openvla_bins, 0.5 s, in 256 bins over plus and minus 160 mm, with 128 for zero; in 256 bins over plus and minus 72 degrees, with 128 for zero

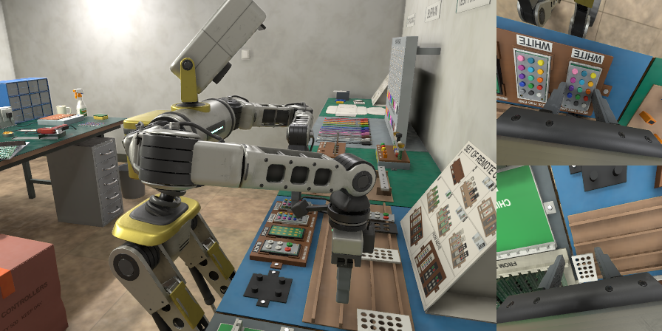R 169 214 689, 1 95 31, 23 -30 93, 56. L 147 109 1176, 1 95 31, 27 -30 92, 48. Base. Camera 1300, -1 -95 -30

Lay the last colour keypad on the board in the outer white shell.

128 128 128 128 128 128 129 128 131 130 128 128 128 146 128 128 128
